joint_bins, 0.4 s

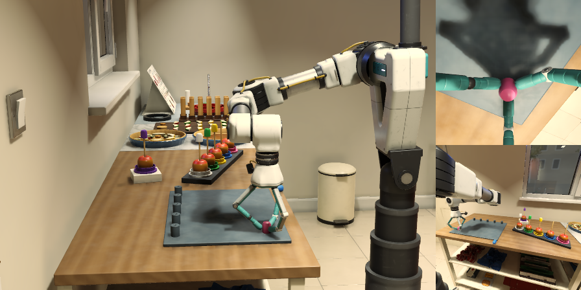R joints 77 7 -92 92 -106 86 88, 398 138 799, 0 0 -100, -100 4 0, 22, tips 0 -18 168, 14 8 168, -15 9 168. Torso joints 340. Base. Camera 571 1597 1379, -3 -98 -22, -100 3 -1

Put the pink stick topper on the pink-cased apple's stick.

128 128 128 128 128 128 128 8 128 131 126 125 127 126 131 126 126 128 128 128 128
